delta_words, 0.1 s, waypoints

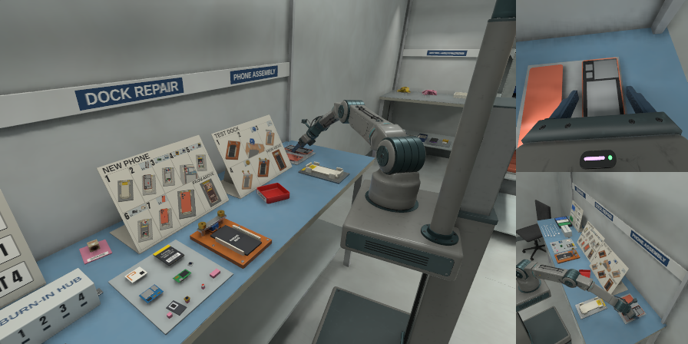R 233 585 1622, -51 77 39, 61 0 79, 90. Camera 614, -1 42 91, 100 1 0

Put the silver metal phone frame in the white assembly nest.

R tipaway 0 close 40
